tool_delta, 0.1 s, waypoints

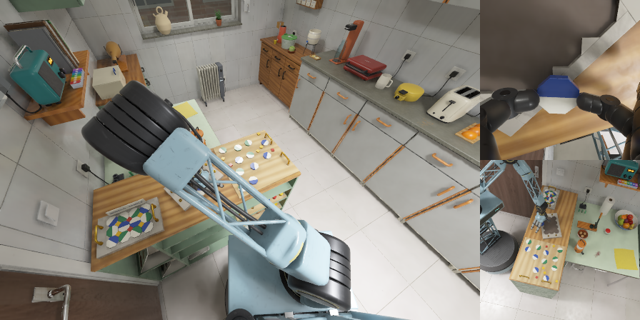R -213 859 456, 0 100 0, 100 0 -1, 43, tips 0 -36 159, 30 108 170, 0 30 160, -30 112 167. Base. Camera 908, 0 79 62, 100 0 0

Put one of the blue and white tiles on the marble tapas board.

R479450500500500499485t500502499i500506495m500496499r500500500
